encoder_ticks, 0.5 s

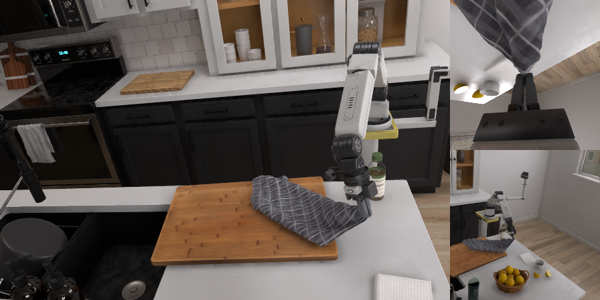R joints 15 44 73 19 57 104, 687 -105 143, 19 24 -95, -77 63 0, 3. Camera 1486 -233 819, -84 -23 -49, -17 97 -16
2224,2552,2874,2268,2700,3235,3

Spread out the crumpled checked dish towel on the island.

2319,2435,2901,2577,2812,3035,5
